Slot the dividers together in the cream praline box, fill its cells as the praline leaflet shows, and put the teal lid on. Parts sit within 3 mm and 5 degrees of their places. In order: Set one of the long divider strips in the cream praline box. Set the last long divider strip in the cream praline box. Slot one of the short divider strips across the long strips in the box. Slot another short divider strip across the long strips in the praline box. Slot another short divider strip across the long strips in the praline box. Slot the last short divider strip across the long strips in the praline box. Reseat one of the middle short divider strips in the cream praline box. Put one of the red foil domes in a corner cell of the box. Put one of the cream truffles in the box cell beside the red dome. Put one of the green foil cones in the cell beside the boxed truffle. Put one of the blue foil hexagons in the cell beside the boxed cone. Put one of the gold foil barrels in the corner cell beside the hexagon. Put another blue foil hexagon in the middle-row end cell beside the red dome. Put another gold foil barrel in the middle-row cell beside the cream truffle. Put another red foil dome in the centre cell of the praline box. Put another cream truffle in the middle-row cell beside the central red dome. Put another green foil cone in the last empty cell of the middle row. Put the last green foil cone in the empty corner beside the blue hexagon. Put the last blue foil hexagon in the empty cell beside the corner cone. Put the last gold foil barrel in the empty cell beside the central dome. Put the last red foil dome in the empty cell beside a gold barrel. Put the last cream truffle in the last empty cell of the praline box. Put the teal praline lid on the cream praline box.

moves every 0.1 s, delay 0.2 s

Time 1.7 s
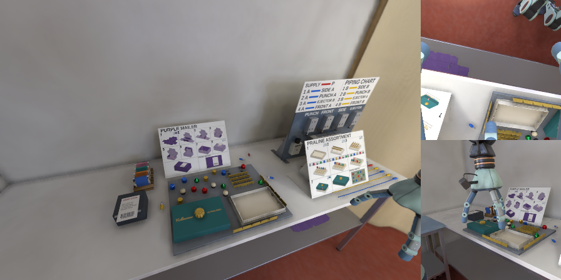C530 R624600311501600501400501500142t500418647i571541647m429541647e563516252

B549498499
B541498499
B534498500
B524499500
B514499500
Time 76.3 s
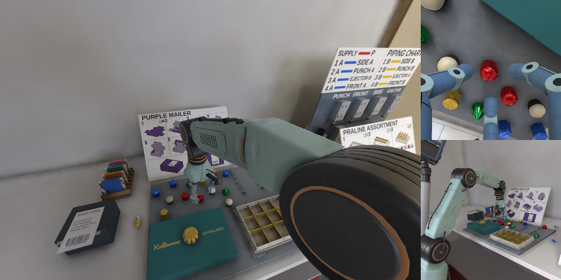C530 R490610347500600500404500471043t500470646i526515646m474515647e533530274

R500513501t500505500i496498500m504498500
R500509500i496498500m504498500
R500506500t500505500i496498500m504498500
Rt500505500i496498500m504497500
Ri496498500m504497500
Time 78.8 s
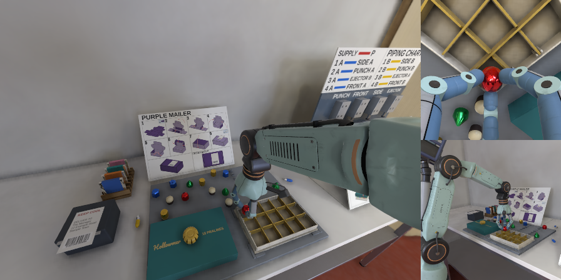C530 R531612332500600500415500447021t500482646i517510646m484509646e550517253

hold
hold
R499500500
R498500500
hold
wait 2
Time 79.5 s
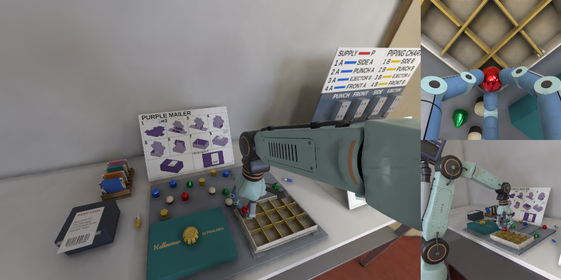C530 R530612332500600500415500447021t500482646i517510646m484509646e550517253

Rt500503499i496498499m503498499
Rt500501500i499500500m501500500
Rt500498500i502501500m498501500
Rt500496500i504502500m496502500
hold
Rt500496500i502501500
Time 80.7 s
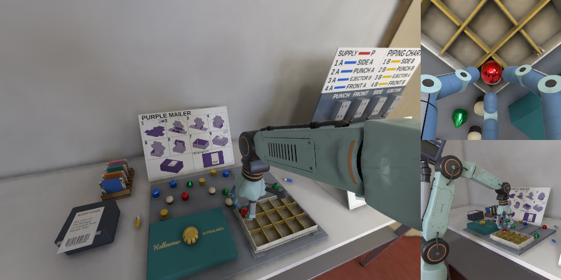C530 R530612332500600500415500447032t500476647i521512647m479512647e550517253

R481490516t500494500
R473492524
R467495529
R465498530m499500500
R467501529
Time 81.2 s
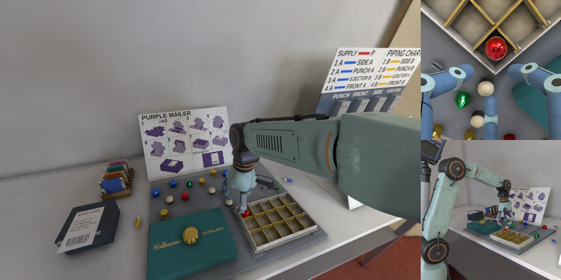C530 R521608340500600500415500447045t500469647i527516647m474515647e546521262

R471503526
R476503521
R482504515
R488504510
R493504506
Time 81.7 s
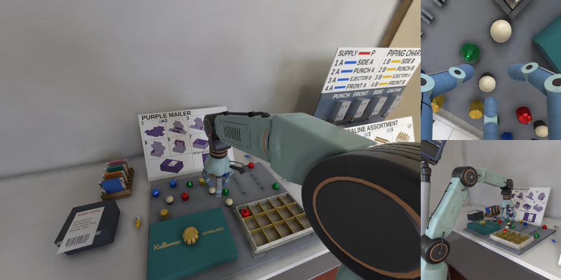C530 R505608353500600500415500447046t500469647i527516647m473515647e538530276

R496503503
hold
hold
hold
R500505500t500505500i496497500m504498500
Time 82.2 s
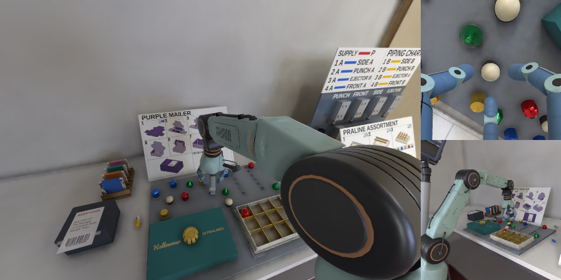C530 R502610356500600500415500447046t500469647i527516647m473515647e536532277

R500511501
R500514501t500505500i496497500m504498500
R500513500t500505500i495497500m504498500
R500510499t500505500i495497500m504498500
R500506500t500505500i495497500m504498500
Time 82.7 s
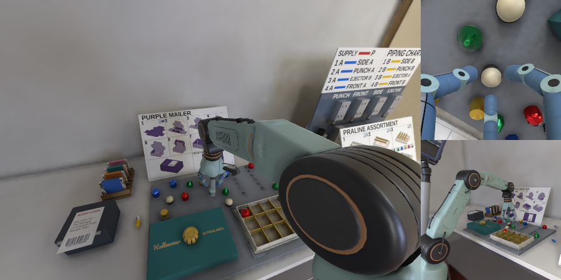C530 R502615356500600500415500447035t500475647i522513647m477513647e536532278

R500503500t500505500i495497500m504497500
Rt500505500i495497500m504497500
Rt500501500i499500500m504497500
Rm502499500
R500499500t500504498i494497497m504498498
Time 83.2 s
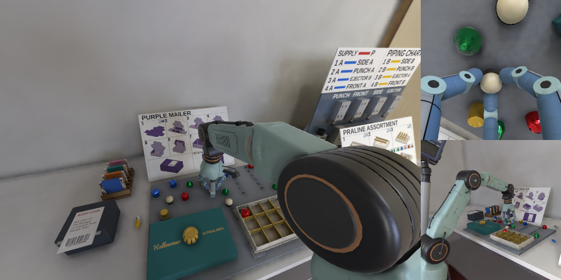C530 R502617356500600500415500447024t500480647i517510647m482510647e536533279

R500492500t500507497i492495496m506497497
R503483498t500505498i494496497m505498497
R513478493500499500500m504498498
R526476486500498500500
R537482480500497500500
R544489476500497500500i495496498
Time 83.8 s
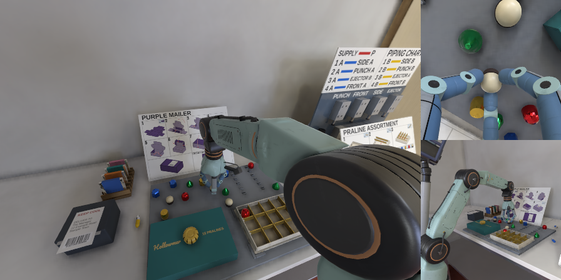C530 R506609354500600500416500446022t500481646i516510646m483510646e540528273

R546495475499497500500
R546499475499497500500t500505498i494496497m505497498
R544503476500497499500i493495497m506497498
R540505478500497499500t500506498m506497497
R529509484
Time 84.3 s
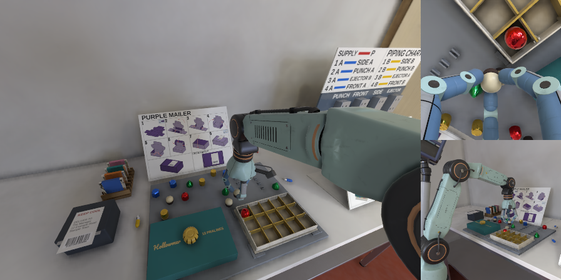C530 R530605341499600500419500442022t500482646i516509647m483509646e549519258

R517512491
R507513496t500504498i494496497m505497498
R502512498i495496498m503498499
R500507500
Rt500504499
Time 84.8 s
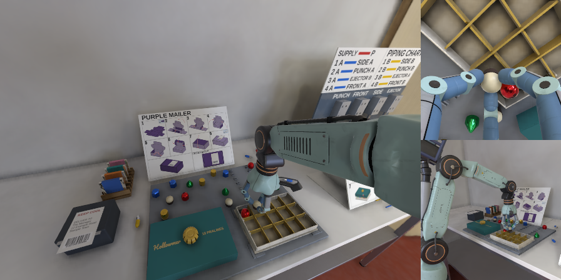C530 R541611335500600500420500440021t500482646i516509647m483509646e551518254

hold
hold
Rt500502499i498498499m502499499
Rt500500499i500501500m501500500
Rt500498500i502501500m498501500
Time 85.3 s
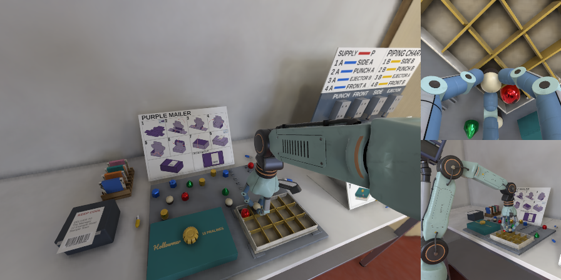C530 R541612335500600500420500440022t500482647i516509647m483510646e551518254

Rt500496500i504502500m496502500
hold
Rt500497500i503502500m498501500
hold
hold
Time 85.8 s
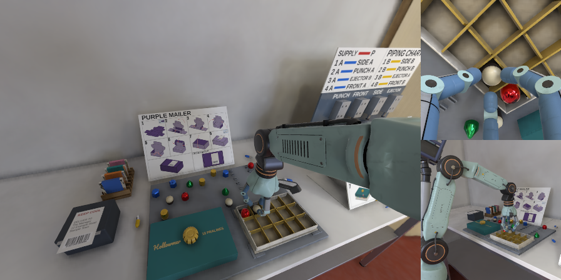C530 R541612335500600500420500440030t500477647i520511647m480511646e551518254

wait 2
Rt500505500i495497499m504498500
R499499499
R499500499t500505500i495497500m504498500
Rt500505500i496497500m504498500
Rt500504500i496498500m504498500
R500501500t500502499i498499499m502499499
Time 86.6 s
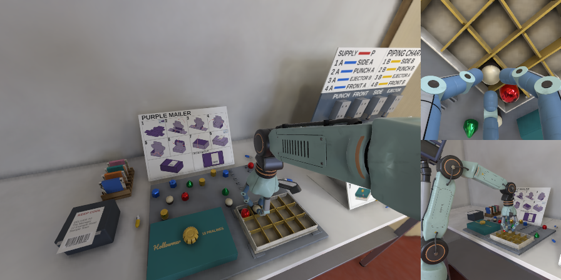C530 R541612335500600500420500440022t500482647i516510647m483510646e551518254

Rt500505498i494496497m506497497
Rt500502499i498499499m502499499
Rt500504499i495497498m505497498
Rt500503499i496498498m504498499
hold
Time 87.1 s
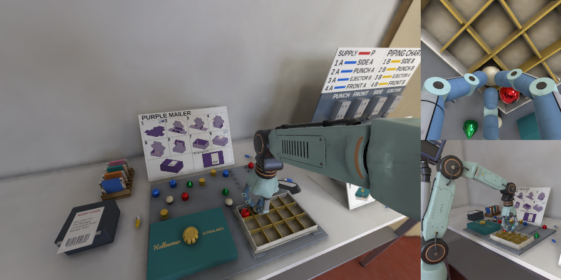C530 R541612335500600500420500440010t500487645i511506645m488507645e551518254

R500498500t500499500i500500499m499500500
R500496501t500494502i505503502m495503502
Rt500490502i509505503m491505502
R500499500i508505503
Rm495503501
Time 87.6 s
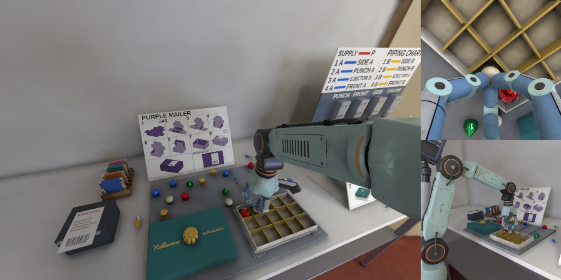C530 R541611335500600500420500440011t500486646i511506644m488507645e551518254

hold
hold
hold
R504495505500501500500t500488500i511506500m490506500
R510491511500503500500
R520492520500506500500m491505500
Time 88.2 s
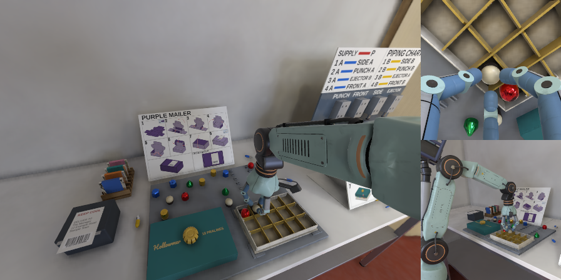C530 R541611335500600500420500440025t500479647i518510647m482510646e551518254

R528494528500510500500
R534497535500513500500
R535499537500513500500
R534501535500512500500
R531502531500511499500
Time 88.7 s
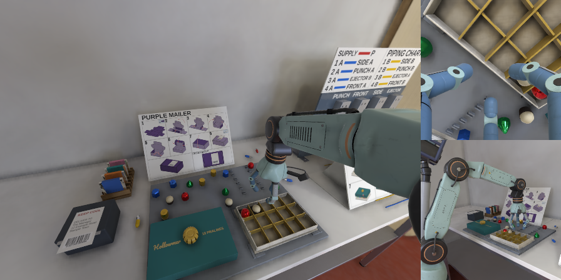C530 R554607349500600500411500454048t500468647i528516647m472516646e553523267

R524503525501509499500
R517504518501507499500
R511504511
R507505508500502500500
R504503504
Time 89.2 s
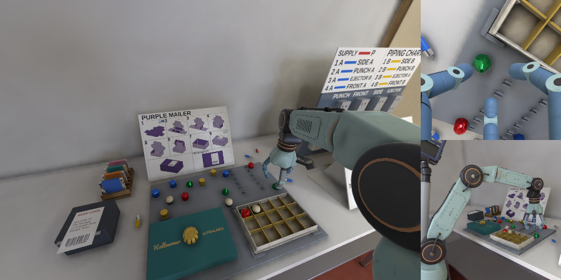C530 R568609362500600500405500470049t500468647i528516647m472516646e557530278

hold
hold
R499500500
hold
hold
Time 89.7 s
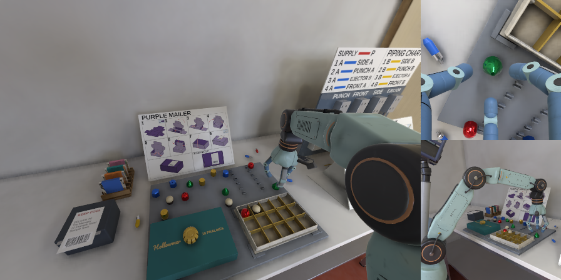C530 R569610364500600500404500471049t500468647i528516647m472516646e558531279

R500507498500504500500t500505500i496497500m504498500
R501514497500509500500
R501517497t500505500i496498500m504498500
R500515499t500505500i495498500m504498500
R500512500t500505500i495498500m504498500
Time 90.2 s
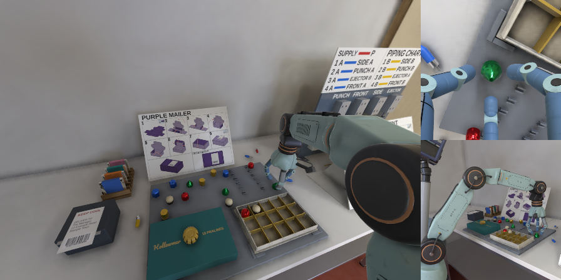C530 R569615363500600500402500479040t500472647i525514647m475514646e558531279

R500508500t500505500i495498500m504498500
Rt500505500i496497500m504498500
Rt500505500i496497500m504498500
Rt500505500i496497500m504498500
Rt500500499i500499500m504498500
